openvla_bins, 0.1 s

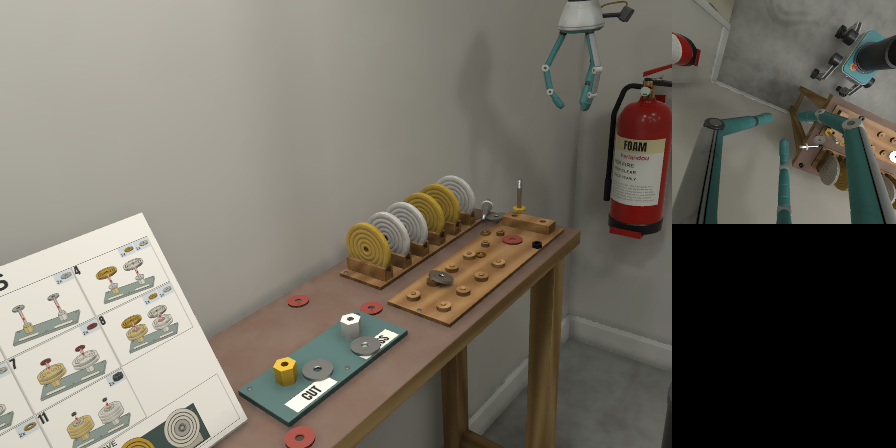R 506 -256 1230, 10 91 39, -75 33 -57, 44, tips 0 -26 200, 26 15 200, -26 15 200. Base. Camera 515, -10 -91 -39

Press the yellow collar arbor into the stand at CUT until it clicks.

129 128 129 128 128 128 40 128 129 128 128 128 128 128 128 128 127 134 128
